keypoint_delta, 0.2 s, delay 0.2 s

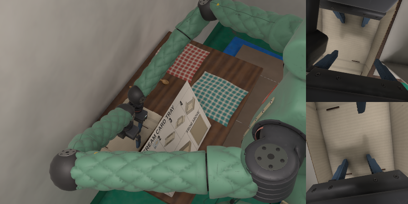R -105 1517 956, -13 97 -23, -87 0 49, 56. L -127 1455 854, -1 100 1, 85 1 -53, 110. Base. Camera 1534, 0 81 59, 100 1 0

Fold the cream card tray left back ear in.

R501508500497499502505499497 L464500493 B500500500
